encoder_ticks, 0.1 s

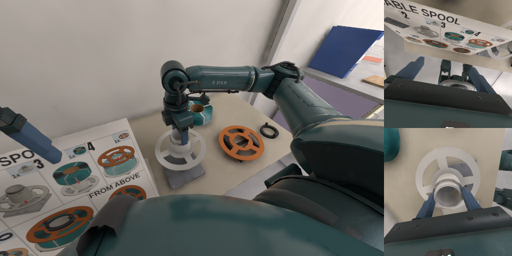R joints 85 42 -80 118 -91 97 -17, 386 -135 144, 0 1 -100, -100 -5 0, 61. L joints 119 50 -82 125 -56 103 -99, 300 170 314, 0 0 -100, 0 -100 0, 110. Torso joints 410. Base. Camera 101 -37 489, 62 -32 -72, -46 -89 0
3010,2521,1133,3389,1015,3149,1854,61,3403,2613,1120,3469,1411,3222,918,110,410,0,0,2048

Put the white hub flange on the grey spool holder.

2997,2513,1131,3468,1017,3145,1962,50,3403,2613,1120,3468,1411,3222,918,110,410,0,0,2048
